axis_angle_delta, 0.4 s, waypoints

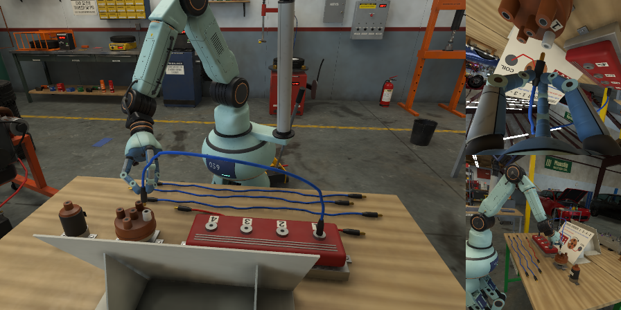R 512 99 174, 52 58 -63, -69 72 9, 7, tips 0 -23 145, 5 0 146, -5 2 147. Base. Camera 900 594 555, -76 -48 -44, -53 85 -1

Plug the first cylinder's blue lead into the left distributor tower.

position: 0.1 -0.5 -1.0; rotation: 0.99 0.10 -0.05 7.1; gripper: 1.5; thumb: 0.0 1.2 -0.5; index: -2.0 -0.9 -1.4; middle: 2.0 -1.1 -1.4
base: 0.0 0.0 0.0
